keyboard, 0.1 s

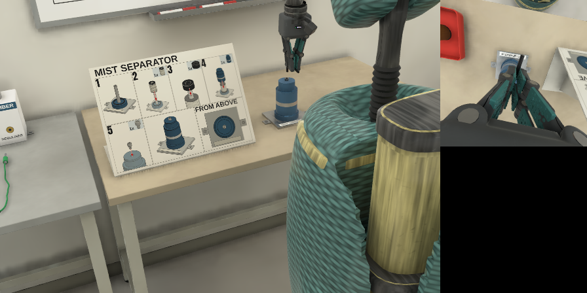R 183 499 1367, -3 100 5, -97 -2 -23, 5. Base. Camera 700, -3 49 87, 100 6 0

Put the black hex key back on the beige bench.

> d7 r1 w12 q6 l1 x5
